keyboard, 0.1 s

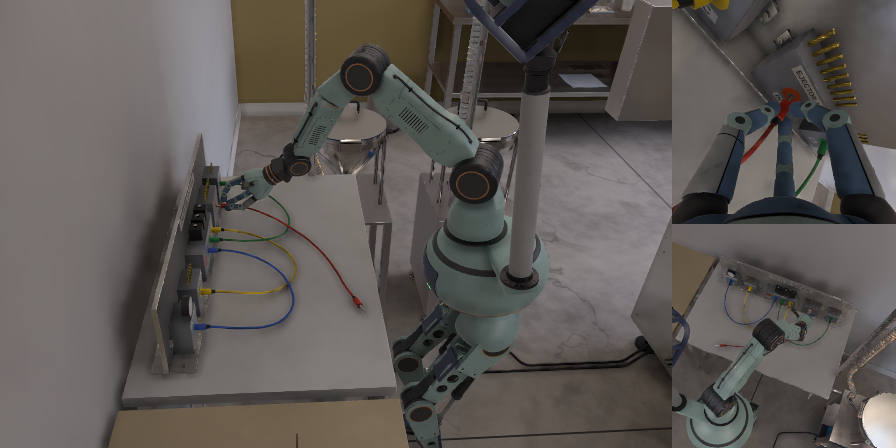R -293 942 1477, -80 60 2, -27 -40 88, 13, tips 0 -14 151, 13 8 147, -12 8 152. Base. Camera 1856, 1 57 82, 100 -2 0

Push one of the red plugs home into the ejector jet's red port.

> a1 x13
